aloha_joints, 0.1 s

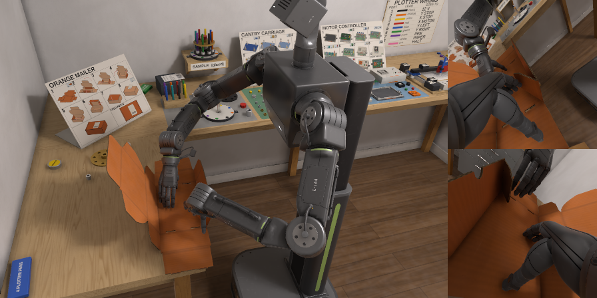R joints 48 32 -73 93 69 -49 -23, 472 -24 862, 1 1 -100, 27 96 1, 81, tips 12 -10 103, 18 89 103, 4 93 103, -10 93 100, -24 91 84. L joints 26 49 -44 111 78 -67 -47, 404 146 899, 1 1 -100, -6 100 1, 81, tips 13 11 103, 18 -90 103, 3 -90 105, -10 -90 102, -23 -88 86. Torso joints 799. Base. Camera 522 986 1769, -18 -80 -57, -98 22 1
[0.456, 0.856, -0.768, 1.937, 1.368, -1.170, -0.820, 1.00, 0.013, 0.011, 0.103, 0.018, -0.090, 0.103, 0.003, -0.090, 0.105, -0.010, -0.090, 0.102, -0.023, -0.088, 0.086, 0.835, 0.567, -1.274, 1.625, 1.196, -0.852, -0.400, 1.00, 0.012, -0.010, 0.103, 0.018, 0.089, 0.103, 0.004, 0.093, 0.103, -0.010, 0.093, 0.100, -0.024, 0.091, 0.084, 0.799, 0.000, 0.000, 0.000]

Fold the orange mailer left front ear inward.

[0.457, 0.855, -0.769, 1.936, 1.368, -1.171, -0.820, 1.00, 0.013, 0.010, 0.103, 0.019, -0.090, 0.103, 0.003, -0.090, 0.105, -0.010, -0.091, 0.103, -0.024, -0.088, 0.086, 0.830, 0.561, -1.279, 1.607, 1.197, -0.849, -0.408, 0.90, 0.013, 0.002, 0.106, 0.018, 0.084, 0.105, 0.004, 0.088, 0.105, -0.010, 0.093, 0.100, -0.024, 0.091, 0.083, 0.799, 0.000, 0.000, 0.000]
